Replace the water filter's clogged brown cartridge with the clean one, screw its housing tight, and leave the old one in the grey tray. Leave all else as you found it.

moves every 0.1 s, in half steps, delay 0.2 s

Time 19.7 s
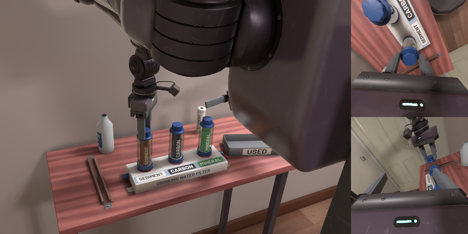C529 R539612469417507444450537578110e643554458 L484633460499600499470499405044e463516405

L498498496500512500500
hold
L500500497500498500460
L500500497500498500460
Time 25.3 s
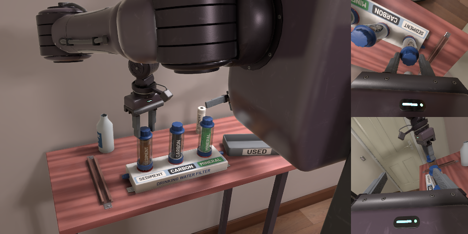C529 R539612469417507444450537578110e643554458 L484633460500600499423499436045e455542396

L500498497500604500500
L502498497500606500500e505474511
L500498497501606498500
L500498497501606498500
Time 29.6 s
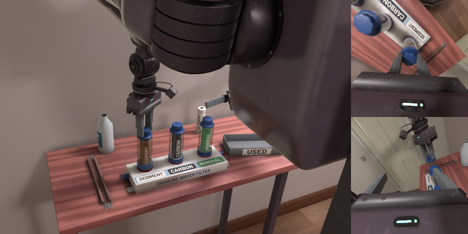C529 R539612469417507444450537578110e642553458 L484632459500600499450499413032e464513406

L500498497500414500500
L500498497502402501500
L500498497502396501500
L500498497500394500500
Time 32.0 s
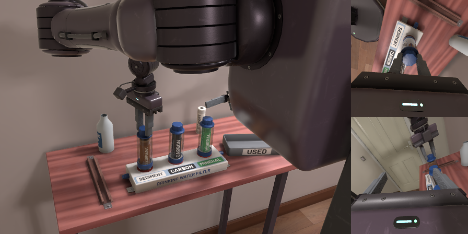C529 R539612469417507444450537578110e643554458 L484632460500600499424500566032e455539396

L502496497500394500500
L501494498500394500500e505498506
L500496497500394500500
L500496497501398498500e501510498
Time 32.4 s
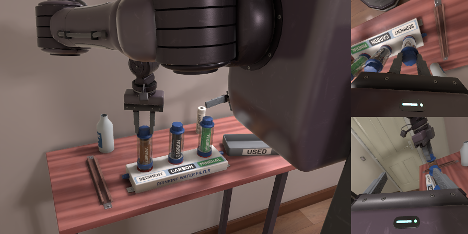C529 R539612469417507444450537578110e643554458 L484632459499600500400499492032e455539396

L500496497501414498500
L500494497500438500500
L500496497500468500500
L501498496500490500500
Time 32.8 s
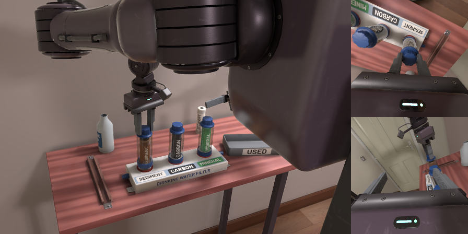C529 R539612469417507444450537578110e643554458 L484631460500600500429500430032e455540396

hold
L500498497
L500496497500502500500
L500482497500510500500
R498498496501500498495 L500464497502522501500e497466508
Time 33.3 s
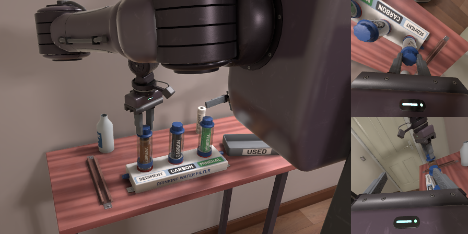C529 R539612469417507444450537578110e643554458 L484631460500600499435499424032e455541395

R484500491504502488500 L501440498502538501500e495434511
R471500486506506477486 L500418497500552500500e496414509
R452500478510512463500 L500404497498560499500e500398507
R437500472515516449476 L499404494500562500500e506394502
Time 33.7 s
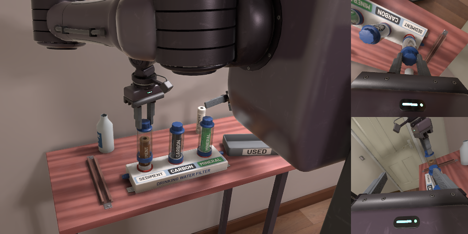C529 R537613469417511445452538579110e643553458 L484624460499600500423500436032e454533396

R429502471518520444500 L495418494502554501500e511406498
R428506473520524445491 L486436492502542501500e504434488
R427508474521528446500 L463454483506532505500e487460471
R428510477522532449490 L434472472515526511500
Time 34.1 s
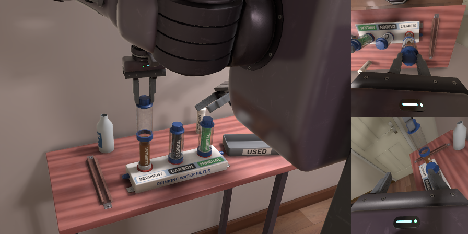C529 R525613464421544457476542587086e642547461 L484604459499600501403499475032e454511395

R425514481525534452500 L411486463519518514500
R422520481527536453490 L400496457521510515500
R420532484529538457500 L400502457521506515500e458508411
R421544490529536464497 L408506460519504514500e466512411
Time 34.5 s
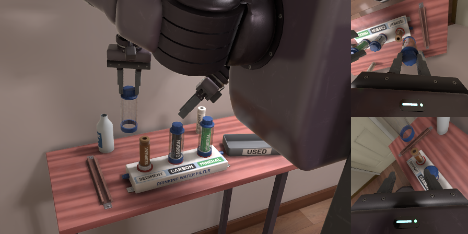C529 R509616459437576483511531595067e625544467 L471597455493599510400494495032e447506383

R428562497524528473500 L432506471516502512500e478514432
R441578507517520483500 L458504480511500508500
R461582513509510491500 L483498493
R475574517
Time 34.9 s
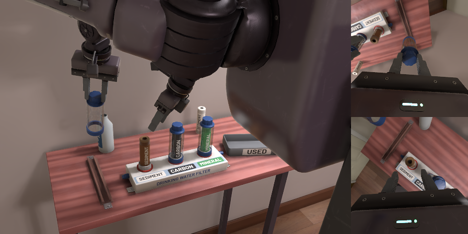C529 R491625457460591512539505592054e591545465 L451599446484596525401485496032e439508363

R485558514 L506496502
R491538509 L504498498
R496518502
hold
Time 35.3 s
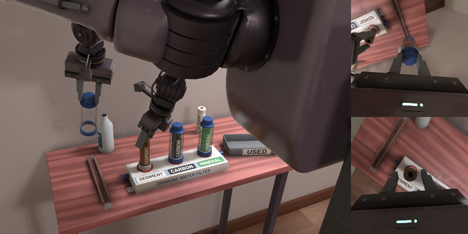C529 R483641460464592518543500590054e579551457 L449599446482595527402483496032e438509361

R503500500
hold
hold
hold
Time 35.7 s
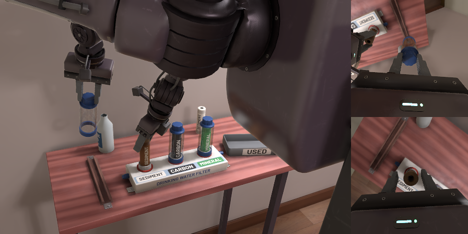C529 R482644460464592518543500590054e578552456 L448599445482595527402483496032e438509360

R506498499 L506498499
R507496497 L507496500
R507496497
hold
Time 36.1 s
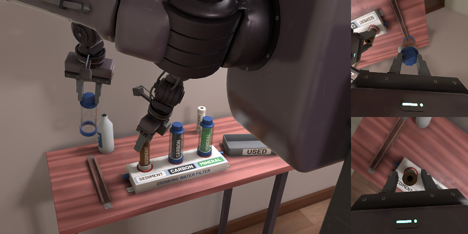C529 R482644460464592517543500590054e578552456 L449599445482595527402483496032e438509360

hold
R503498500500502500460
R503498500500502500460
R502498497500500500460
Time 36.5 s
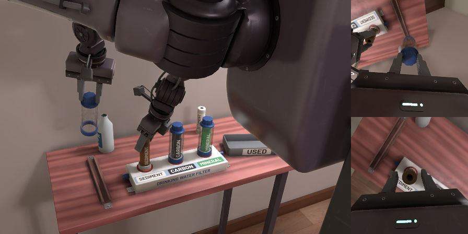C529 R483643460464592518543500590054e578552457 L449599446482595527402483496032e438509361

hold
R504498498500500500460
R503498500500500500468
hold
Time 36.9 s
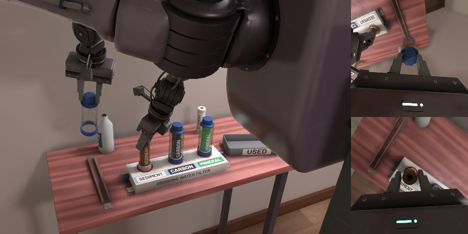C529 R483643460464592518544500590032e578552457 L449599446482595527402483496032e438509361

R504490498
R504476498
R504458498
R504438498 L507494497502500501500
R504426498
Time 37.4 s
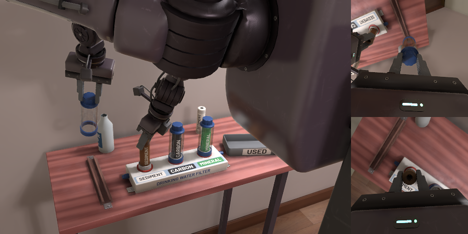C529 R483643460464592518544500590030e579552457 L449599446483595527402483496032e438509361

R511408495 L507494493
R537432490500504500500
R558484488498510499500
R582506485497516498500
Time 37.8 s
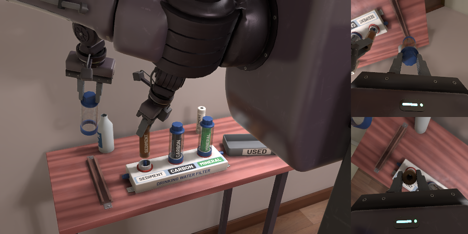C529 R483629460464591518544500590030e581546460 L449599446482594528402483496032e438509360

R602502478497518498500
R613496483500520497500
R619498492500522497500
R616500510497524498500
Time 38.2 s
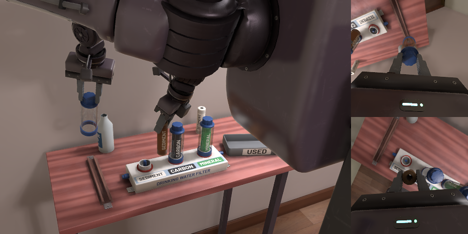C529 R499626457467592520553501585030e593546465 L449599446482595527402483496032e438509361

R612500529497526498500e587488509
R608500549500526497500
R601500558501526498500
R598502563501526498500
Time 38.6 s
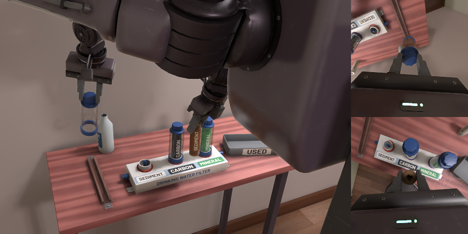C529 R524626459472593525567501574030e612546468 L449599446482594527402483496032e438509360

R594498568500524500500
R590498573500524500500
R587498575503524500500
R584500578503524500500
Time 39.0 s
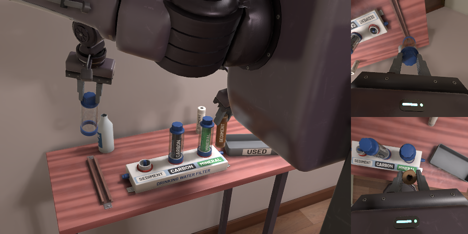C529 R545626473478593530580500560030e632543466 L449599446482595527402483496032e438509360

R584504578502526501500
R583510577502524501500
R582514574503524502500e538486481
R570524563504520501500
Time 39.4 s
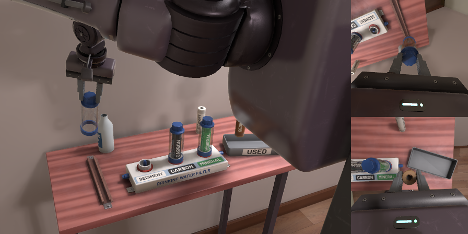C529 R564627490484592534590500543030e647539461 L449599446482595527402483496032e438509360

R552536547503514500500
R530542524502508501500
R511542505
R501528498
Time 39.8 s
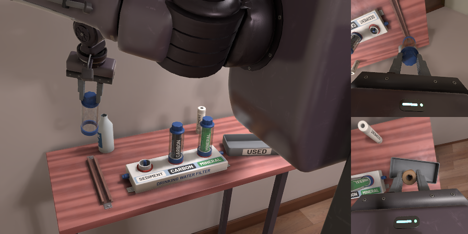C529 R579633505489592538595500530030e653538457 L449599446482595527402483496032e438509360

R498510496
hold
hold
hold
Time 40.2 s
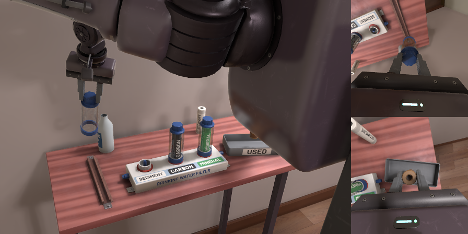C529 R580639506488591539596500529030e653541457 L449599446482595527402483496032e438509360

hold
hold
R498498496
hold
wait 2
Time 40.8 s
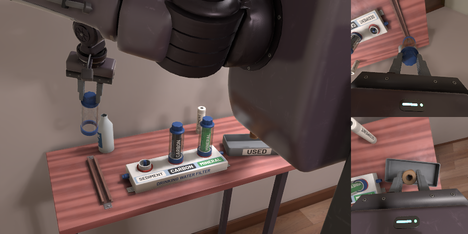C529 R580639506488591539596500529030e653541457 L449599446482595527402483496032e438509360

R501516498
R501536498
R500546497
R500546497
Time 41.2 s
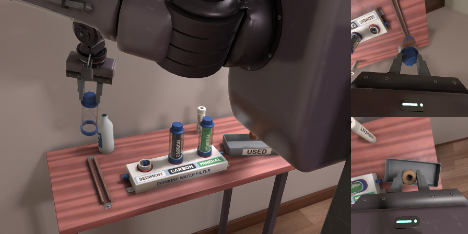C529 R579642506488592539596500528030e652541457 L449599446482595527402483496032e438509360

R501536498
R501522498500500500523
R502508497
hold
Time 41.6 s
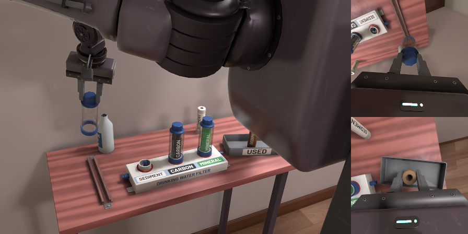C529 R579651506488592539596500529030e649545458 L449599446482595527402483496032e438509361

hold
hold
hold
hold
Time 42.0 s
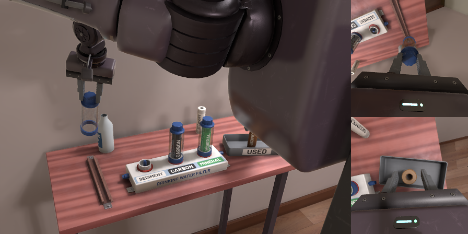C529 R579652505489592538596500528053e649546458 L449599446482595527402483496032e438509360

R500498497
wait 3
R504480491
R506458482
R501448481
R491452486500498500503
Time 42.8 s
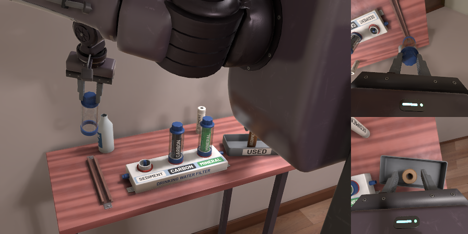C529 R579650505489592538596500529053e650545458 L449599446482595527402483496032e438509360

R464460506500494500500
R436474528500490500505e445500532
R412484543500486500500
R404492551498484499500
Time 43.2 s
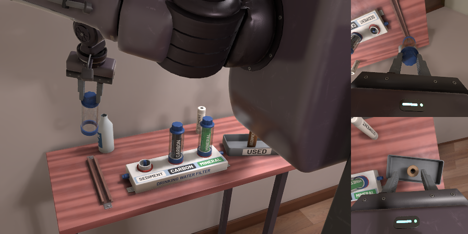C529 R576640503488592538595500530053e651542458 L449599446482594527402482496032e438509361

R403498553498484499500
R403500553502484501504
R406502551502486501500
R413504548502486501500
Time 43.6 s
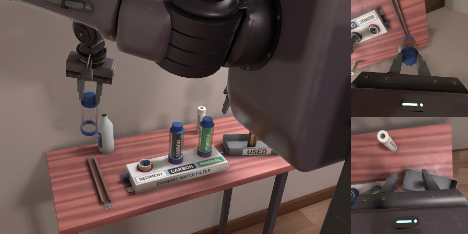C529 R556639514484592536591500541058e633544466 L449599446482595527402483496032e438509361

R433502538502490501500
R456502527502494501500
R481500513502496501500
R496498502
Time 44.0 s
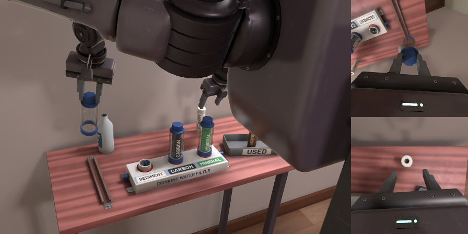C529 R537640525480592534587500550062e613546468 L449599446482595527402483496032e438509360

hold
hold
hold
hold
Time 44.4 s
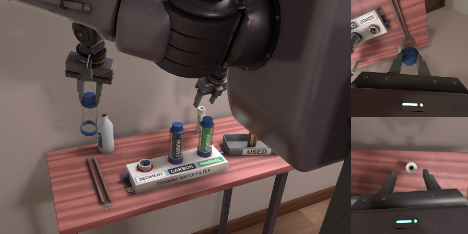C529 R534640527479592534586500551062e609547468 L449599446482595527402483496032e438509360

R504500498
hold
hold
R504498498
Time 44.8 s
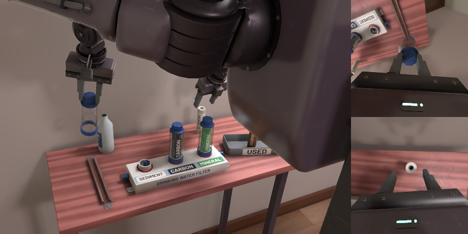C529 R534640527479591534586500551062e609547468 L449599446482595527402483496032e438509360

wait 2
R499514504
R497530510500500500495
R495542514
R495544516500500500493
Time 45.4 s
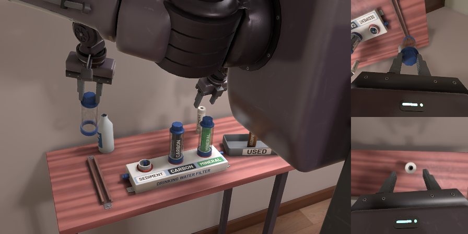C529 R534641527479591535586500551062e608547467 L449599446482595527402483496032e438509360

R495536514
R499524509
R502510501
hold
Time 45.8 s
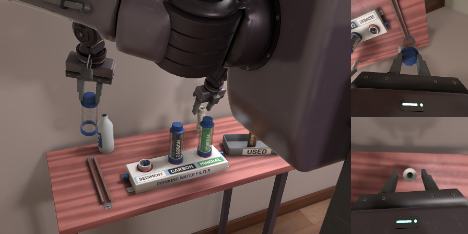C529 R532651531479592534586500551055e599552464 L449599446482595527402483496032e438509360

hold
R506498499500500500460
R504498498500500500460
R502498497500500500460
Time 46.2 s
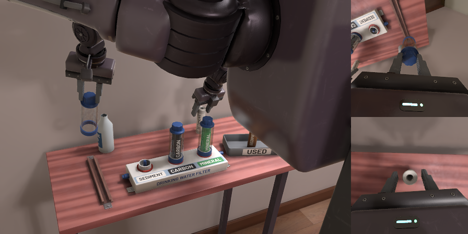C529 R532652532479592534586500551055e597553464 L449599446482595527402483496032e438509360

hold
R504496498500500500460
R505496496500500500466
hold
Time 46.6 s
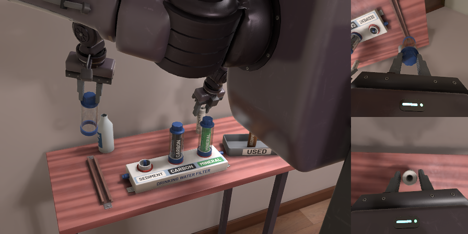C529 R532652532479592534586500552034e597553464 L449599446482595527402483496032e438509360

hold
hold
R502498497
hold
hold
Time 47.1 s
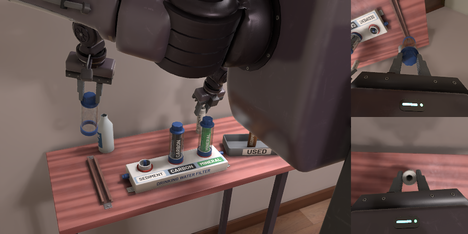C529 R532652532479592534586500552030e597553464 L449599446482595527402483496032e438509360

hold
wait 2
R505494496
hold
R505496496
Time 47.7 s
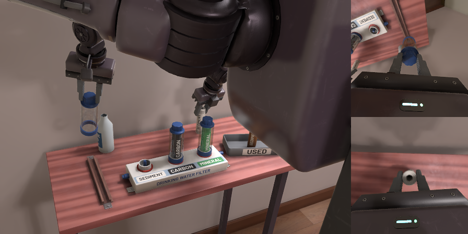C529 R532652532479592534586500552030e597553464 L449599446482595527402483496032e438509360

hold
hold
R502476497
R502450494
R498424489500498500500
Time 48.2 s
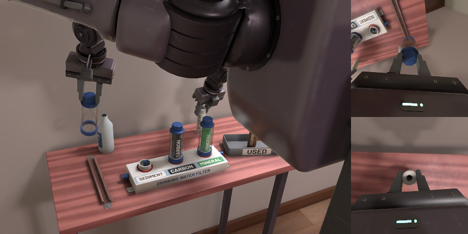C529 R532652532479592534586500551030e598553464 L449599446482595527402483496032e438509360

R492412480500496500500
R477410461500492500500
R463418439498486499500
R451428425498484499500
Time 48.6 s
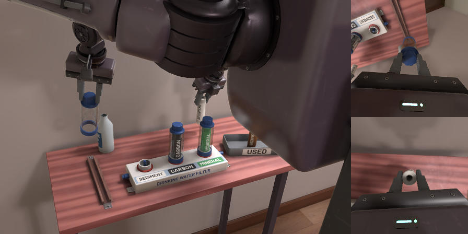C529 R531638530479592534585500553030e605546468 L449599446482595527402483496032e438509360

R447436420498482499500
R442444416498480499500e473474503
R443448415498480499500
R443454412498480499500
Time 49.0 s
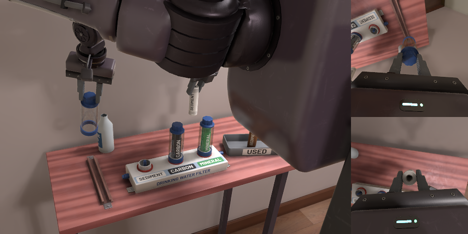C529 R521622515476592531578500562030e607539469 L449599446482595527402483496032e438509360

R443456412500480500500
R441458411500480500500
R441462411499480502500
R440470409499478502500
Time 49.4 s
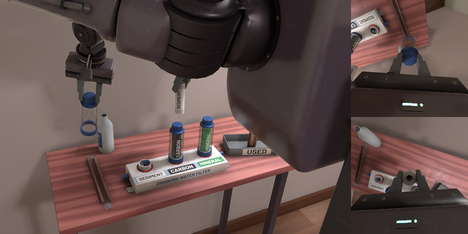C529 R508612496472592527568499573030e600535469 L449599446482595527402483496032e438509360

R439482407500478500500
R442502409500480500500
R445524416499480502500
R456556434500484503500
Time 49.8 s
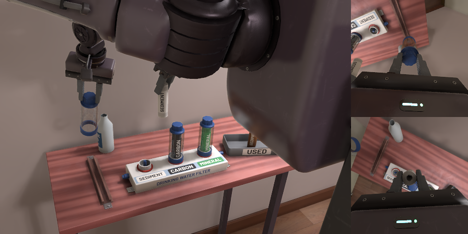C529 R494605476468592522555500583030e589533467 L449599446482595527402483496032e438509360

R471580452500490503500
R487594473500494503500
R498594489
R504574498
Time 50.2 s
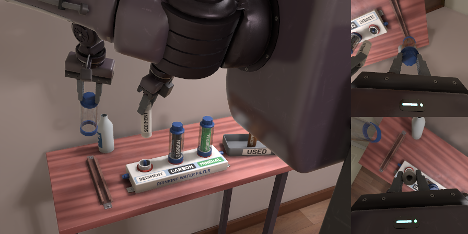C529 R483617461465592518545500589030e580539462 L449599446482595527402483496032e438509361

R504548498500500500500
R504522498
hold
R503498500
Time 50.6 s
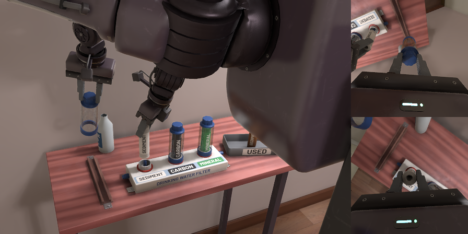C529 R482633460464592517544500590030e578547459 L449599446482595527402483496032e438509361

hold
R504500501
R504508501
R506516502
